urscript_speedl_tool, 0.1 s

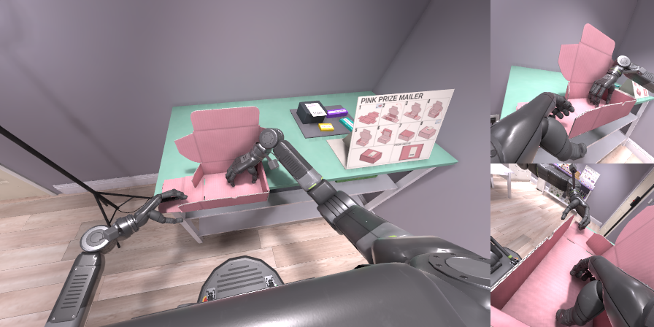R -6 573 357, 1 99 -14, -99 -1 -15, 70, tips 17 3 124, 21 87 126, 5 90 124, -12 91 121, -28 92 108. L -222 551 235, 84 53 12, -3 26 -96, 63, tips 15 -8 125, 21 -86 125, 4 -86 126, -12 -87 122, -27 -88 110. Base. Head -10 50. Camera 1390, 0 78 62, 100 -1 0

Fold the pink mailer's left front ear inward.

speedl(in_tool([0.000, 0.000, 0.000, 0.00, 0.00, 0.00]), a=5) # right
rq_move(108) # right
set_thumb([-0.004, -0.012, -0.005]) # right
set_index([0.000, 0.014, -0.001]) # right
set_middle([0.000, 0.000, 0.000]) # right
set_ring([0.000, 0.000, 0.000]) # right
set_little([0.000, 0.000, 0.000]) # right
speedl(in_tool([-0.027, -0.110, 0.013, 0.00, 0.00, 0.00]), a=5) # left
rq_move(86) # left
set_thumb([0.000, 0.000, 0.000]) # left
set_index([0.000, 0.000, 0.000]) # left
set_middle([0.000, 0.000, 0.000]) # left
set_ring([0.000, 0.000, 0.000]) # left
set_little([0.000, 0.000, 0.000]) # left
set_base([0.000, 0.000, 0.00])
set_head([0.00, 0.00])
